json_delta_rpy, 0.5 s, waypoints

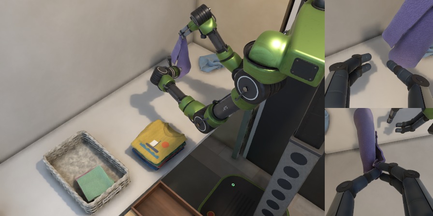R 652 -178 1168, 60 4 -80, 8 99 11, 0, tips 0 -7 141, 12 8 144, -12 7 143. L 670 -87 984, 59 -62 -52, -71 -70 4, 30, tips 0 24 146, 12 -23 147, -12 -23 147. Base. Camera -140 978 2050, 44 -54 -72, -77 -64 1

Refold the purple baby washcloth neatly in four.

{"right": {"position": {"x": 0.3, "y": 0.7, "z": 0.4}, "rotation": {"roll": 0.2, "pitch": 0.1, "yaw": 0.0}, "thumb": {"thumb_x": 0.0, "thumb_y": 21.5, "thumb_z": -13.1}, "index": {"index_x": 0.0, "index_y": -18.3, "index_z": -9.2}, "middle": {"middle_x": 0.0, "middle_y": -18.0, "middle_z": -8.8}}, "left": {"position": {"x": 2.0, "y": -16.3, "z": 8.3}, "rotation": {"roll": -3.1, "pitch": -6.3, "yaw": -3.2}, "grip": 0.25, "thumb": {"thumb_x": 0.0, "thumb_y": -0.3, "thumb_z": -0.1}, "index": {"index_x": 0.0, "index_y": 0.3, "index_z": -0.1}, "middle": {"middle_x": 0.0, "middle_y": -0.3, "middle_z": 0.0}}, "base": {"forward": 0.0, "left": -0.1, "turn_left": 0.0}}
